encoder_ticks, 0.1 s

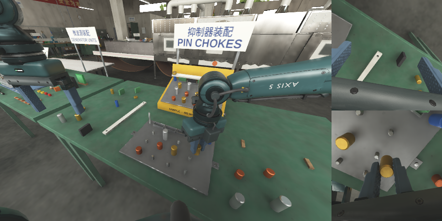R joints 120 29 -107 117 -67 77 57, 356 -72 921, 0 0 -100, 42 -91 0, 21. L joints 144 69 -112 112 119 -110 45, 340 327 1060, 0 0 -100, 0 100 0, 110. Torso joints 280. Base. Head 6 34. Camera 117 9 1226, 82 8 -57, 10 -99 0
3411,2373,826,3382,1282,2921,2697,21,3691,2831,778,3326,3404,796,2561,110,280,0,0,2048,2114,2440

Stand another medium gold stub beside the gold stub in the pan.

3395,2334,826,3380,1269,2899,2726,0,3690,2831,778,3327,3403,797,2561,110,281,0,0,2048,2114,2440
